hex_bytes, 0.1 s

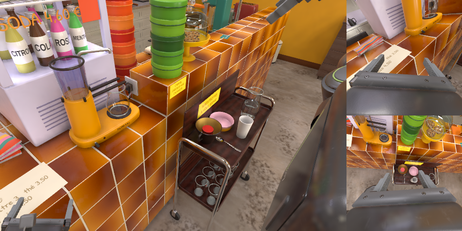R 271 105 574, -40 79 47, 52 -23 82, 79. L -327 553 285, -27 32 91, 93 34 16, 110. Camera 1472, 3 62 78, 100 -4 0

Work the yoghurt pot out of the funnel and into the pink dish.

7F980D93181B76D82D62984088587C719812820000
